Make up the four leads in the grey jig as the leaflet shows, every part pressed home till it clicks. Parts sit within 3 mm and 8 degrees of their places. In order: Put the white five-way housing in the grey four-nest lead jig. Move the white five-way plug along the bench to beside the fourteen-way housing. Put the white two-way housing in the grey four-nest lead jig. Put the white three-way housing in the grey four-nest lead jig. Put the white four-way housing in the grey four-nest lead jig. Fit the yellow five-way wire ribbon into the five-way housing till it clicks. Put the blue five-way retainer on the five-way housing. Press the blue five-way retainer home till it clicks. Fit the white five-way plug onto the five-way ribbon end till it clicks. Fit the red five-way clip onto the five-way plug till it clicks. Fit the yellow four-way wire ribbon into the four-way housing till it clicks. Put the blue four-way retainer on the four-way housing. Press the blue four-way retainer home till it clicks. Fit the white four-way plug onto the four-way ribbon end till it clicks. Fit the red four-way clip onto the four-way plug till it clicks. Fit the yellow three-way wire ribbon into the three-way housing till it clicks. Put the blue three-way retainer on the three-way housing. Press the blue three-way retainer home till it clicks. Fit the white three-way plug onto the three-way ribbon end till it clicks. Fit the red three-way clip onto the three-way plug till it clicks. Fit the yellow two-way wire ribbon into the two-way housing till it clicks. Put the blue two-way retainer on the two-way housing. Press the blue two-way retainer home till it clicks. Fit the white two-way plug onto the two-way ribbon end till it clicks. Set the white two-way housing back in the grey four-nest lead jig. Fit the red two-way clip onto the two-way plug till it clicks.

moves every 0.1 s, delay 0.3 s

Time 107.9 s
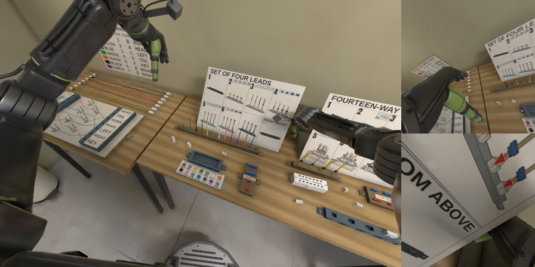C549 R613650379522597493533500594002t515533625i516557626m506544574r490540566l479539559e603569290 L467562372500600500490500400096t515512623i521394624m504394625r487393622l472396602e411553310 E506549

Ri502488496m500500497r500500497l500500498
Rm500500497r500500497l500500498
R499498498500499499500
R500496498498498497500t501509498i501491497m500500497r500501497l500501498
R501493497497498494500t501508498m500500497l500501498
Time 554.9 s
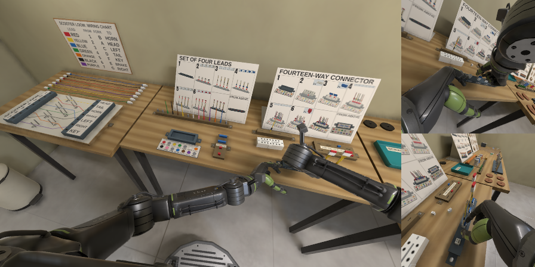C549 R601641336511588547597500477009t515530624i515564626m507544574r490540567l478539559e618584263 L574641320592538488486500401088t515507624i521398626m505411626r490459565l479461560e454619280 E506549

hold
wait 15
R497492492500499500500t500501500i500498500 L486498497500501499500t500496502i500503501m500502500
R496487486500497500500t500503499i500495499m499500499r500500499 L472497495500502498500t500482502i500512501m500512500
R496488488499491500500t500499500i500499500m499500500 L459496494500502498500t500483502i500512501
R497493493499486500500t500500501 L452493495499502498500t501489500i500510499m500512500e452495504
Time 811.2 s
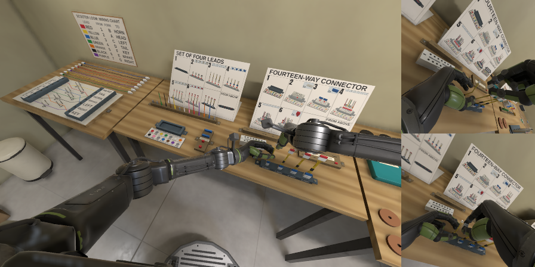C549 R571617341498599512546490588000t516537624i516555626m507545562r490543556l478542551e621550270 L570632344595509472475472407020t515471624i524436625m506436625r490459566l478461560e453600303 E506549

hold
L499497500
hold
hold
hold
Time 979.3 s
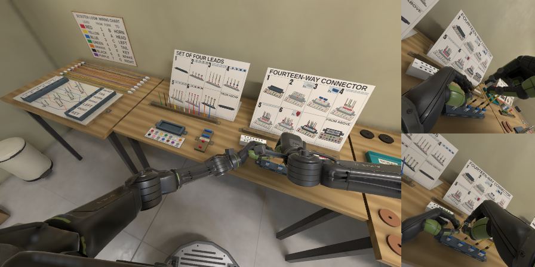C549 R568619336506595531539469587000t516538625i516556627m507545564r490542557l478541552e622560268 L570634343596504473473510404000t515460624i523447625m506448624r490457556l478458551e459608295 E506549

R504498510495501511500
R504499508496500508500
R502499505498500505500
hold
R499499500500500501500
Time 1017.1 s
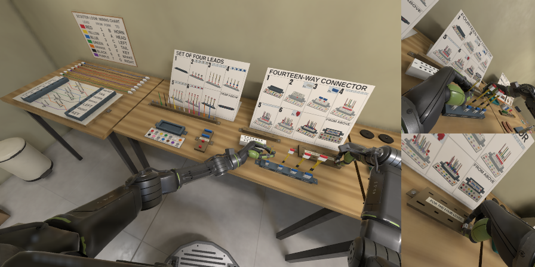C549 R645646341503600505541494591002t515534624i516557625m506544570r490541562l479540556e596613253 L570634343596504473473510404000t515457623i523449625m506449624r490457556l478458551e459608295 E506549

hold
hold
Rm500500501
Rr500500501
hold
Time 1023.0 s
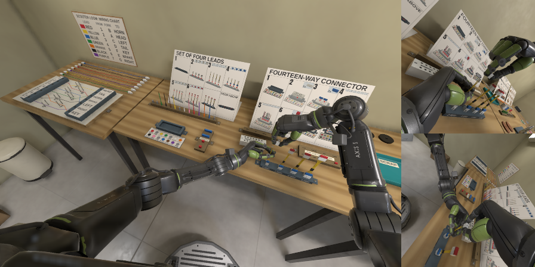C549 R569615342493600504409492540001t515534624i516556626m507544565r490542557l478542552e598603268 L570634343596504473473510404000t515458624i524449625m507449624r490458558l479459553e459608295 E506549

Lm499500500r500500502
Lt500501500i500499500m500498501r500500502l500500502
Lt500505500i501493501m500494501r500501503
Lt500508500i501493500m500492501r500501503l501501503
Lt500507500i499493500
Lr500500502l500500502
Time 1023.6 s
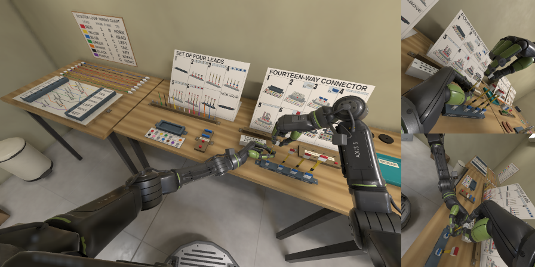C549 R569615342493600504409492540001t515534624i516556626m507544565r490542557l478542552e598603268 L570634343596504473473510404000t515458624i524448626m506448625r490459562l478460556e459608295 E506549

Li499498500
hold
hold
hold
hold
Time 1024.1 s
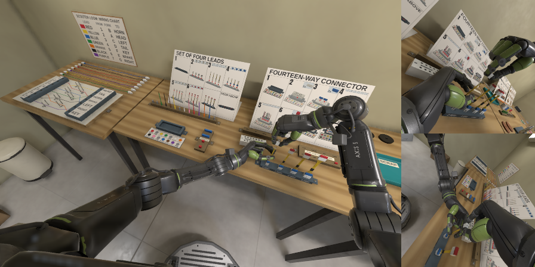C549 R569615342493600504409492540001t515534624i516556626m507544565r490542557l478542552e598603268 L570634343596504473473510404011t515466624i523440626m506440626r490460566l479461559e459608295 E506549

hold
hold
R500501499500500499500
R501503498500501498500 L497498500
R502504498
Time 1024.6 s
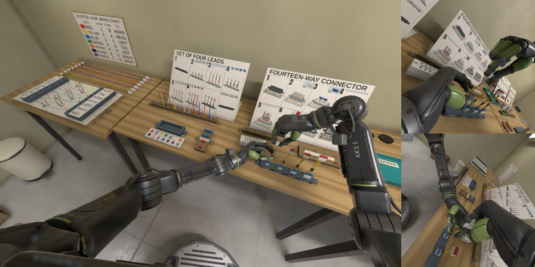C549 R569615342493600504409492540001t515534624i516556626m507544565r490542557l478542552e598603268 L570634343596504473473510404011t515466624i523440626m506440626r490460566l478461560e459608295 E506549

R501503499501501499500
R500502499
R500501498
hold
R499499499
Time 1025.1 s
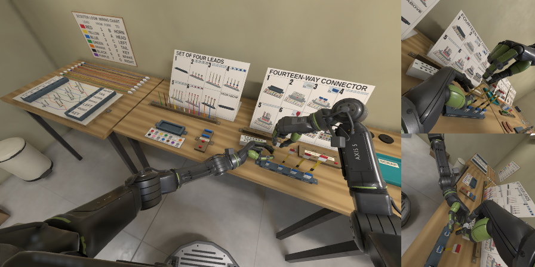C549 R571617342495600504409493541001t515534624i516556626m507544565r490542557l478542552e599604267 L569634343596504473473510404011t515466624i523440626m506440626r490460566l478461560e459608295 E506549

L498499499
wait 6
Lt500495500i500506500m500506500
hold
Lt500495500i500507499m500506499
Lt500496500i500506499m500505499
Lt500496500
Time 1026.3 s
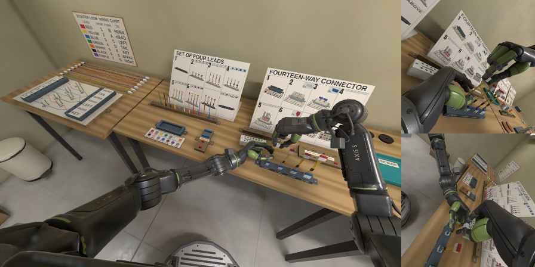C549 R571618342495600504409493541001t515534624i516556626m507544565r490542557l478542552e599604266 L569634343596504473473510404009t515465624i524441626m506441626r490460566l478461560e459608295 E506549

Lt500496498i500501499m500501499
Lt501492496i499502498m500502498r500500497l501500498
Lt501491496i499503498m500503498
Lr500500497l501500497
Li499504499r500500497
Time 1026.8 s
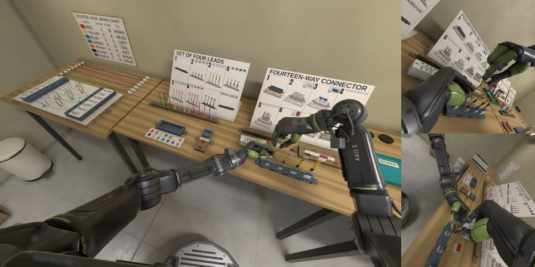C549 R571618342495600504409493541001t515534624i516556626m507544565r490542557l478542552e599604266 L569634343596504473473510404000t515462625i524447626m506448625r490460566l478461560e459608295 E506549

Lm499504498l500500498
Lr500500497l500500498
hold
Lr500500497l500499498
hold
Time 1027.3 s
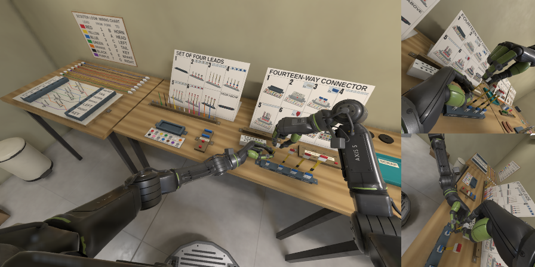C549 R571618342495600504409493541001t515534624i516556626m507544565r490542557l478542552e599604266 L569634343596504473473510404000t516460623i524447625m506447625r491460561l479461556e459608295 E506549

R498499499t500508498i501492497m500501499 Lr499499498l500499498
R498500500500499500500l500500499
R497501500r500501499
Rm500500499 Li499505498r500499499l500499498
R498500499
R499500499
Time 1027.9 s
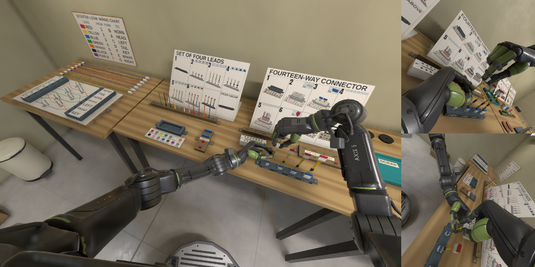C549 R570618342494600504409493540001t514534624i516556625m507545564r490543557l478542552e599604267 L569634343596504473473510404000t516460623i524447625m506447625r490459558l478459552e459608295 E506549

Lt500493498i499504499r500499499
hold
hold
hold
hold
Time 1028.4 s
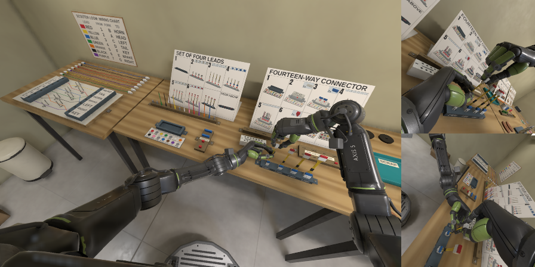C549 R570619342494600504409493540001t514534624i516556625m507545563r490543556l478542551e598604267 L569634343596504473473510404000t515460624i524447625m506447625r490458556l478458551e459608295 E506549

hold
Rt502509497r499500499
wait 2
R499498498500502499500
R498498498500504499500
R498499498500504500500
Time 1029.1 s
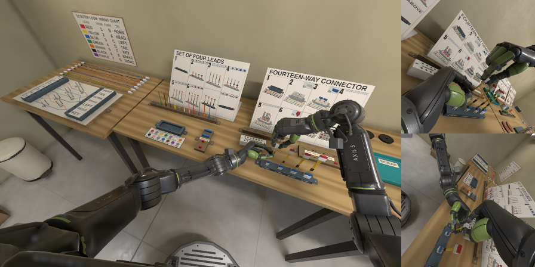C549 R570619342494600504409493540001t515535624i516556625m507545563r490543556l478542551e599604267 L569634343596504473473510404000t515460624i524448625m506448625r490458556l478458551e459608295 E506549

hold
R499499498500501500500
hold
hold
hold
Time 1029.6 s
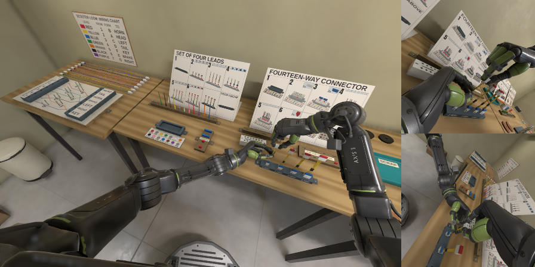C549 R570619342495600504411494545001t515535624i516556625m507545563r489543556l478542551e599605265 L569634343596504473473510404000t515460624i524448625m506448625r490458556l478458551e459608295 E506549

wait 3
R500499500500499500500
R500500500500498501500
hold
R499500499
hold
R499500499
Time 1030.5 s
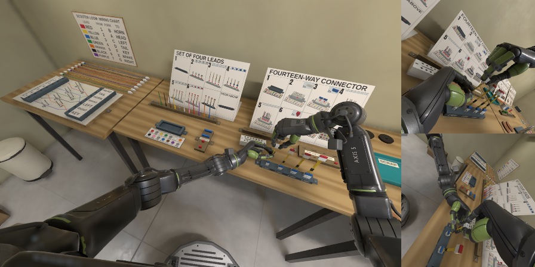C549 R570619342494600504410493544001t515535624i516556625m507545563r489543556l478542551e599605265 L569634343596504473473510404000t515460624i524448625m506448625r490458556l478458551e459608295 E506549

hold
Lt501493498i498505498r500499500
hold
hold
hold
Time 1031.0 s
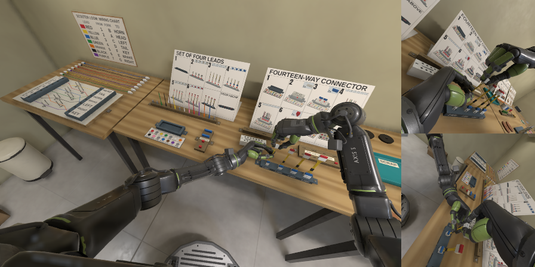C549 R570619342494600504410493543001t515535624i516556625m507545563r489543556l478542551e599605265 L569634343596504473473510404000t515460624i524448625m506448625r490457556l478458551e459608295 E506549

hold
hold
hold
R498498499501499500500
R498497497506499498500
R498497496511498497500
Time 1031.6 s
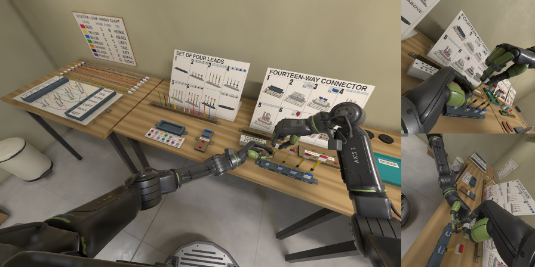C549 R570619342494600504410493543001t515535624i516556625m507545563r489543556l478542551e599605265 L569634343596504473473510404000t515461624i523448625m506448625r490457556l478458551e459608295 E506549

R498498496512498497500
R499499497510499498500
R499499498 L499499499
R499499499501500499500
hold
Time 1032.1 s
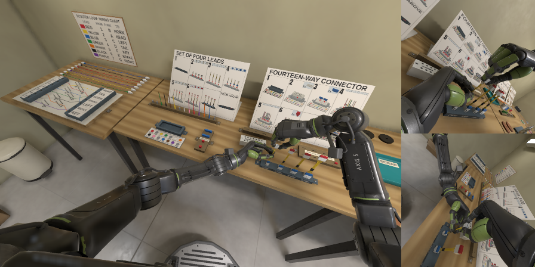C549 R570619341497599517409491540001t515535624i516556625m507545563r489543556l478542551e599607261 L569634343596504473473510404000t515461624i523448625m506448625r490457556l478458551e459608295 E506549

hold
hold
hold
hold
R498499499
hold
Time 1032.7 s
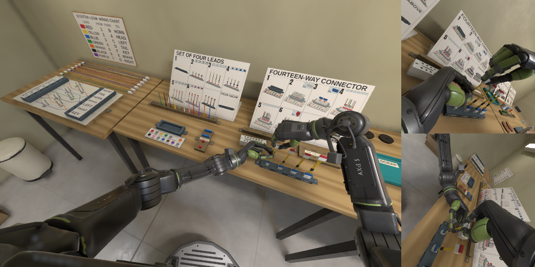C549 R570619341498598521409490540001t515535624i516556625m507545563r489543556l478542551e600608259 L569634343596504473473510404000t515461624i523448625m506448625r490457556l478458551e459608295 E506549

hold
R499499499
hold
R499499499499500501500
R499499499498500501500
R499499499 Lt500492497i500504498m500503499
hold
R499500499
hold
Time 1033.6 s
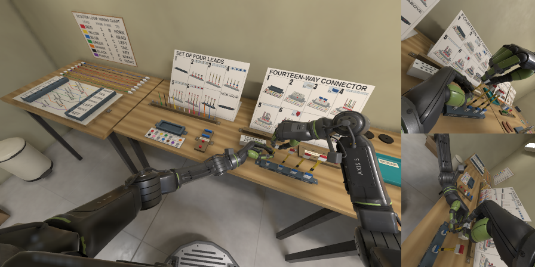C549 R570619341497598519409490540001t515535624i516556625m507545563r489543556l478542551e600608260 L569634343596504473473510404000t515461624i523448625m506448625r490457556l478458551e459608295 E506549

R499500499
hold
hold
hold
hold
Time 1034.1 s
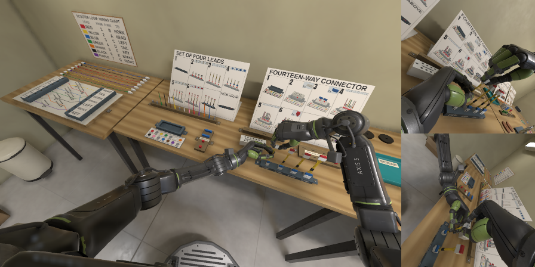C549 R570619341497598519409490540001t515535624i516556625m507545563r489543556l478542551e600608259 L569634343596504473473510404000t515460624i524448625m506447625r490457556l478458551e459608295 E506549

hold
R499500499t501511497i502488496
R500502500
R500504500t501512496
R500505500i502487495
